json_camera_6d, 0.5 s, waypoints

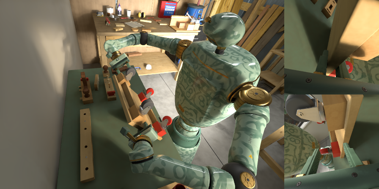R -86 -113 805, 51 86 -6, -85 52 12, 56. L 6 148 621, 2 -26 96, 79 -58 -18, 18. Base. Camera 671, 11 -73 -68
{"right": {"position": [-0.086, -0.113, 0.805], "rotation": [-0.132, 0.014, -0.991, -0.848, 0.515, 0.121], "gripper": 0.056}, "left": {"position": [0.006, 0.148, 0.621], "rotation": [-0.609, -0.769, -0.195, 0.793, -0.582, -0.179], "gripper": 0.018}, "base": [0.000, 0.000, 0.000]}

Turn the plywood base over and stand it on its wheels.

{"right": {"position": [-0.123, -0.092, 0.807], "rotation": [-0.208, 0.020, -0.978, -0.799, 0.574, 0.182], "gripper": 0.056}, "left": {"position": [0.006, 0.146, 0.620], "rotation": [-0.603, -0.774, -0.193, 0.798, -0.576, -0.178], "gripper": 0.000}, "base": [0.000, 0.000, 0.000]}
